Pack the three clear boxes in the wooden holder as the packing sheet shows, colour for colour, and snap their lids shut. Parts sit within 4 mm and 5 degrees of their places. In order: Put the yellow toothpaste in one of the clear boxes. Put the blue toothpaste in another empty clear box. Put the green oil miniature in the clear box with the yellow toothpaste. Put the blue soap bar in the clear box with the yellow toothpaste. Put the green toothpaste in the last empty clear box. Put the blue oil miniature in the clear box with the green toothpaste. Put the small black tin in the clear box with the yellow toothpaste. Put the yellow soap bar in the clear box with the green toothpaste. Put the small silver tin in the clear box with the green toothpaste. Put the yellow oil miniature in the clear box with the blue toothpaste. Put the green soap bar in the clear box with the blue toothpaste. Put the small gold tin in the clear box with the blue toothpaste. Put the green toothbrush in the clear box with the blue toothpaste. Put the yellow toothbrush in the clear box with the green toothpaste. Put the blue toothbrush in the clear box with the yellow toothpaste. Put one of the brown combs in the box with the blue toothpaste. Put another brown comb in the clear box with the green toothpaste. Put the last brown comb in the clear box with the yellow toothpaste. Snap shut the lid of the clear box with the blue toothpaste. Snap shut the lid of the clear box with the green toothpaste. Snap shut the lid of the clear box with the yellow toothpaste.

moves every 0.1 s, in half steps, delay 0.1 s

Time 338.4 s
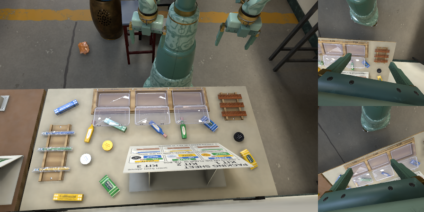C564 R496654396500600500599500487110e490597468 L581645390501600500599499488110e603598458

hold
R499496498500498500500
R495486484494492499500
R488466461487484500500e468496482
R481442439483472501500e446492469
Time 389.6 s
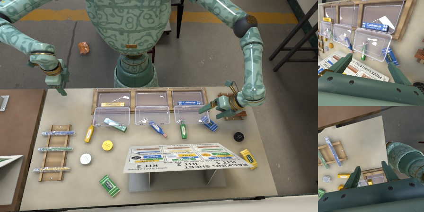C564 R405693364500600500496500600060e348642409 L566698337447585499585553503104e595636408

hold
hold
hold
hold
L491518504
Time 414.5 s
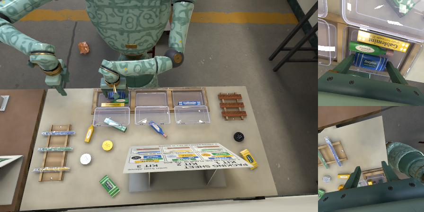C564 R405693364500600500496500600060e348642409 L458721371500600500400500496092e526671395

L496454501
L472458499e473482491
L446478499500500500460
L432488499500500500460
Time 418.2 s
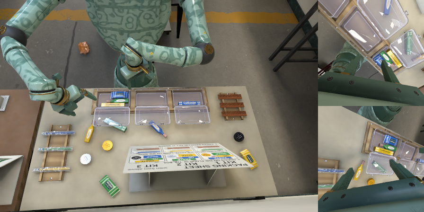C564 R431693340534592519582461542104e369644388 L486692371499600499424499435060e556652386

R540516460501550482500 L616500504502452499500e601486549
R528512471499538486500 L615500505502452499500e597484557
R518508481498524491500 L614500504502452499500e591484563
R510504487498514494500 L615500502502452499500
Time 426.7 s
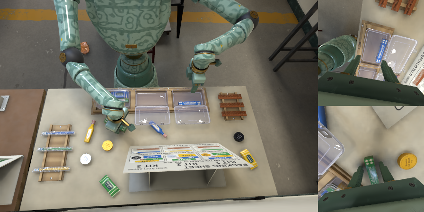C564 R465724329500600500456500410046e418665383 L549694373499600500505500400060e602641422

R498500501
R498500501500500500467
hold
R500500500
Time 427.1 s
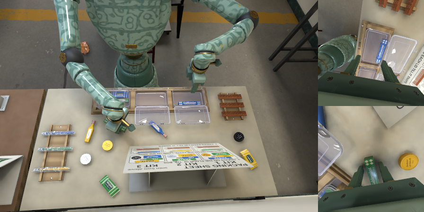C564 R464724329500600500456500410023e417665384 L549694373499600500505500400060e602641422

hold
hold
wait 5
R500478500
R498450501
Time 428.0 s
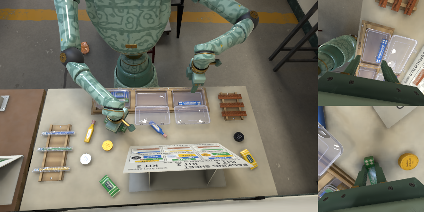C564 R465724329499600501456500410023e417665383 L549694373499600500505500400060e602641422

R493422510
R485404519
R480394523
R479396526
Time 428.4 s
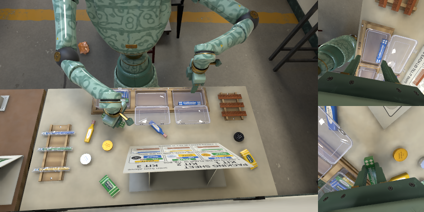C564 R463706331500600499456500410023e410661381 L549694373499600500505500400060e602641422

R480398533
R480404546
R475424567
R472444585
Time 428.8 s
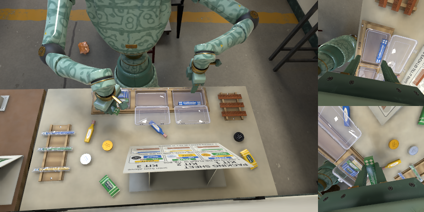C564 R459686340500600499456499410023e398650377 L549694373499600500505500400060e602641422

R471468597503500500500
R475488605
R477510605
R485532595e467522520
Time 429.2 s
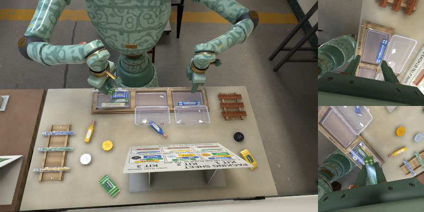C564 R453680360500600499456499410023e385646379 L549694373499600500505500400060e602641422

R498562572e488554527
R508578540e505570529
R510556480
R507520424
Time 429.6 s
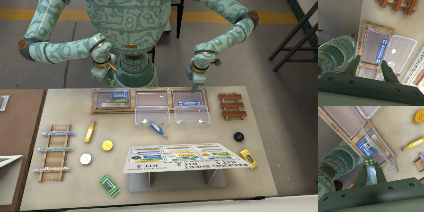C564 R453693372500600501456501410023e385657384 L549694373499600500505500400060e602641422

R507500397
R505498395
R503500409
R502502430
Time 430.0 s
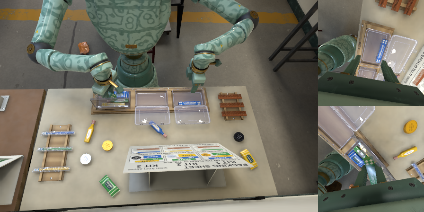C564 R454695351500600502456501410023e393657382 L549694373499600500505500400060e602641422

R502502460e523510500
hold
hold
hold
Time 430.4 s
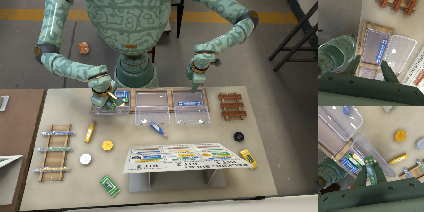C564 R455695344500600501456500410023e396658382 L549694373499600500505500400060e602641422

hold
hold
R500498500
R500496500
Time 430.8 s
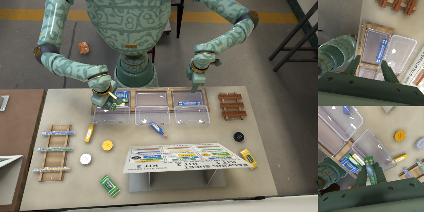C564 R455695344500600500456500410023e396658382 L549694373499600500505500400060e602641422

hold
hold
R500500500
hold
R500494523
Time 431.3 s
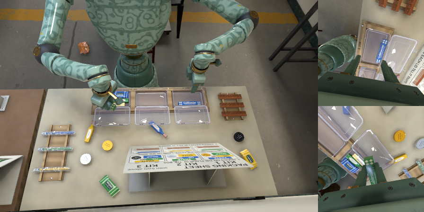C564 R455695344500600500456500410023e396658381 L549694373499600500505500400060e602641422

R497486565
R500486578505514496500
R505492556517540489500
R515496529525558483500 L480486497508490501500
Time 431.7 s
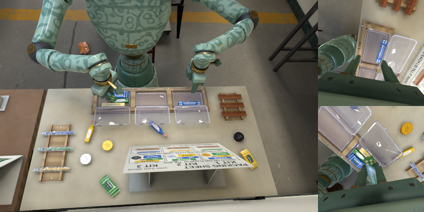C564 R455693355502600502449503414023e390657382 L549694373499600499505499400060e602641422

R518496517525564481500 L444466493522474503500
R518496514523564477500e479520519 L414454490531462504488
R515494513518566474500e473530528 L400456488535458506500
R517494512514564472500e468536534 L396466489534458512500
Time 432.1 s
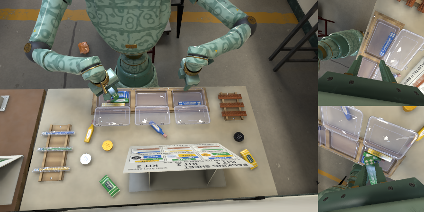C564 R459692359525596514416528454023e385659386 L533686371494598519529520406048e592638406

R520494510511564471500e468536540 L393476489533458513500
R522494509508564471500e468542547 L391486486531456517500
R518494507502564470500 L388492482530456520500
R516494505498564468500 L387496484528456524500
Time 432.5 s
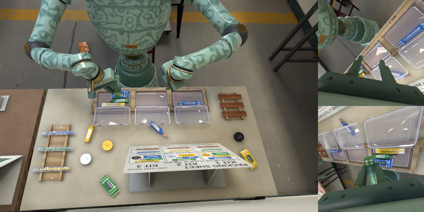C564 R463691361548588501412548498023e379668395 L510682368475590537552544427048e579638393

R517492502496564468500 L385498482525456526500
R514492502492564470500 L387500481523456527500
R513492500489564473500e502558569 L387502478522456529500e456554491
R513498497490550477500 L408506485515466523500
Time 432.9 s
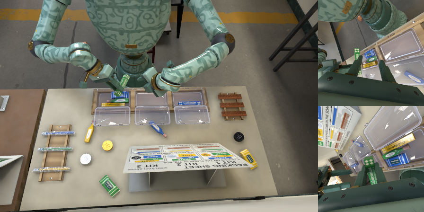C564 R466690361559577475429564530023e375675405 L489682364451577541561564453048e571643390

R517510492494526489500 L446514499505482514500
R517514492 L478514504
hold
L500502500
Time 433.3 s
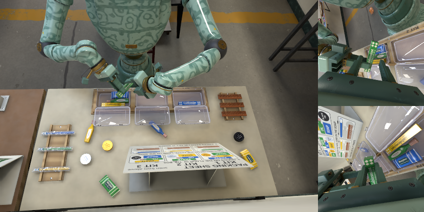C564 R469692359559571462440570539023e380683412 L478684363440571538560571463048e566650389

hold
hold
hold
L480522507498502501500
L465540514498504504500
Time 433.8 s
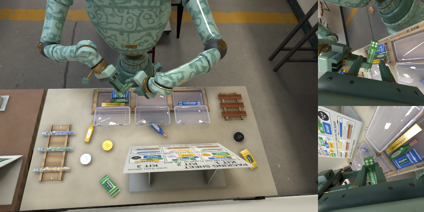C564 R469692360559571462440570539023e379683412 L478685363440571537560571462048e565652389

L468534514
L483516508
R501498502499500498500 L495506504
hold
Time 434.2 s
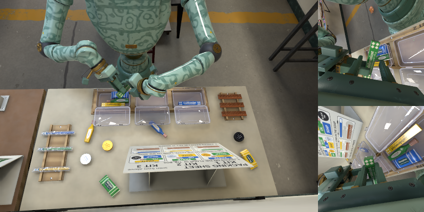C564 R469692360559571462440570539023e379683412 L472691366439570538558571461048e562655390

hold
L500498500500500500462
R500500500
hold
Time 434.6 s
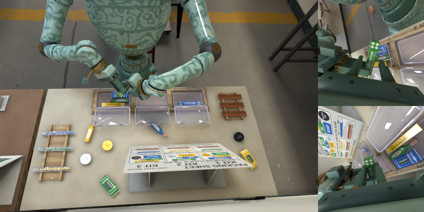C564 R469692360559571462441571538023e379683413 L472691366439570538558572461021e562655390

L501500502
hold
hold
R498498501500500500517
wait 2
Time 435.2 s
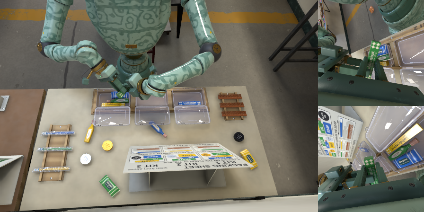C564 R469692359559571462440571538040e379683413 L473691366439570538558571461020e562655390

hold
R489486509
R470464520
R455448530 L516498501493512490500
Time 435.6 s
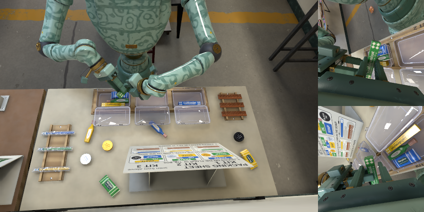C564 R466688361559571462441571538040e376681413 L473691366439570538558572461020e562655390

R452442532 L544496502482532476500
R440462521505508506500 L567498502473548468500
R422500500513524517500e454462502 L576504500469554466500
R407528488521538524500e462462499 L573516497466556468500
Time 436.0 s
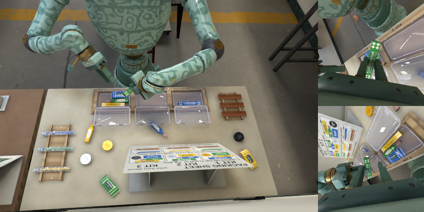C564 R453681365552575460440566546040e365673413 L485691366466586538554551433020e562646386

R399538487528548529500e466456488 L568530493462556474500
R396538489533554530520e470452480 L560542492460556478500
R396534492539556528500e473448481 L553548490457554480500
R396532496541556524500e472448483 L540544490461548485500
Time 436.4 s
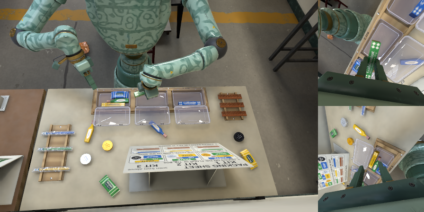C564 R434688363525590464450544575056e360666411 L496698364491597522531524408020e564645387

R397526501543556520500e471446489 L528536494468538492500
R395520505545556516500e471446495 L518526497478526497500
R398510508544554512500e470446503 L510514497486516498500
R419506509536542508500 L506508498493508498500
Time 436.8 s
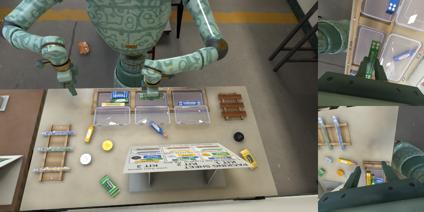C564 R410693363502600492487508599060e352652410 L502706362500600501506501400020e568652391

R459502506518522504500
R490500503
hold
hold
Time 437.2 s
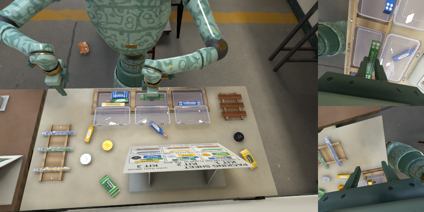C564 R405693364500600500496500600060e350649411 L502706362500600500505500400020e568652391

hold
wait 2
L501524502498502501500
L501546502
L503554500
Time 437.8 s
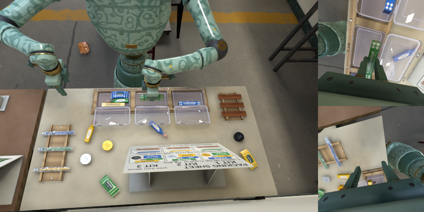C564 R405693364500600500496500600060e350649410 L502709362500600500504500400020e568655393

L502548499
L500534500
L498518501500500500510
L500504500500500500505
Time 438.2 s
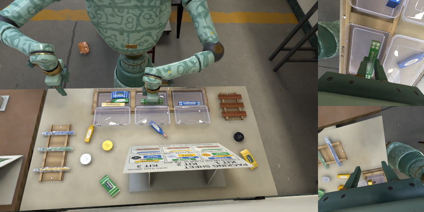C564 R405693364500600500496500600060e350649410 L502718362500600500504500400021e566659395

L501496502
L501478502
L499464506
L498472524
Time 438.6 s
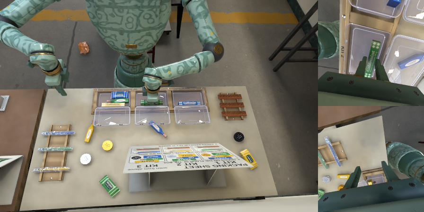C564 R405693364500600500496500600060e350649410 L502716362500600500504500400025e567657394

L497490542
L498498534
L499500516
L500500503500500500500
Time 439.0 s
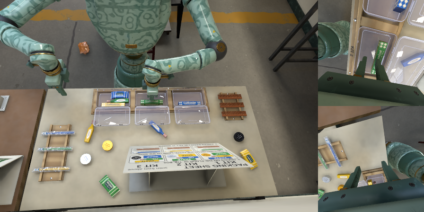C564 R405693364500600500496500600060e350649410 L502713369500600500504500400025e569657395

L500500500500500500475
hold
hold
hold
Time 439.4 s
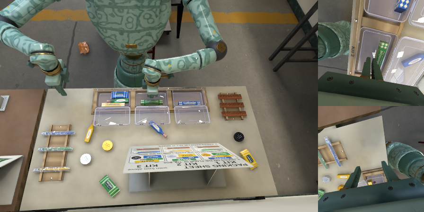C564 R405693364500600500496500600060e350649410 L502714369500600500504500400000e569657395

L500504500
L500526500e496524511
L500548500
L501538494
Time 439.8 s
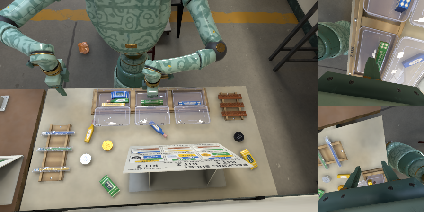C564 R405694364500600500496500600060e350649410 L502717369500600500504500400000e568661397

L501512484
L500500480
L501498482
L502498486
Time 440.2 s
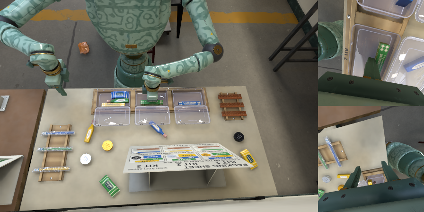C564 R405693364500600500496500600060e350649410 L502721365500600500504500400000e567661396

hold
L500492503
L500488507
L501490504
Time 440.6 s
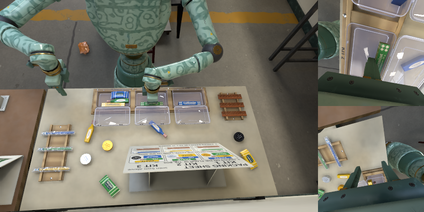C564 R405693364500600500496500600060e350649410 L502720364500600500504500400000e567661396

hold
hold
hold
L500464500
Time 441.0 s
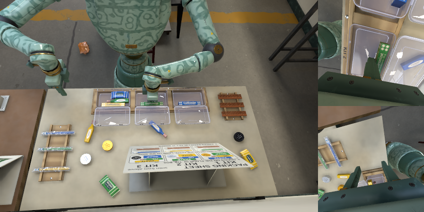C564 R405693364500600500496500600060e350649410 L502719365500600500504500400000e567660396

L500430497503494500500
L509430488508472501500
L517448479518450504500
L521458471522440506500
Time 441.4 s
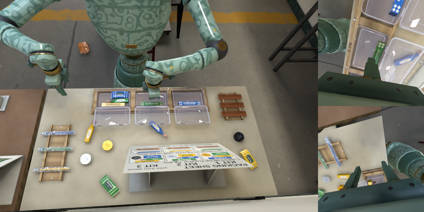C564 R405693364500600500496500600060e350649410 L504706362498600506523506403000e569651392

L521460469522438509540
L520464467520436510540
L520468464520436513540
L522474460517436515540
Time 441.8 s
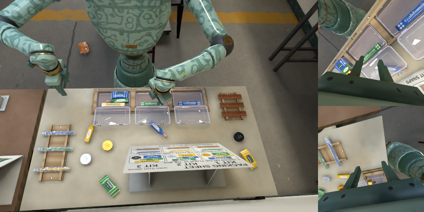C564 R405693364500600500496500600060e350649410 L508699355485597518563523426051e572645391

L524484456513438517540
L525494453512438519525
L524498452510438520500
L525500451507438522500
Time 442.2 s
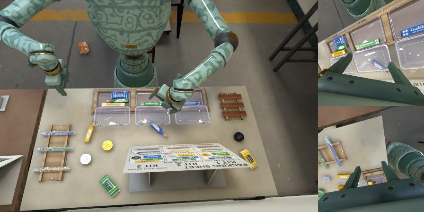C564 R405693364500600500496500600060e350649410 L513697345464592515585539465104e577645394

L525502451504440522500
L521502459502450519500
L514502469500462513500
L510502480499476508500
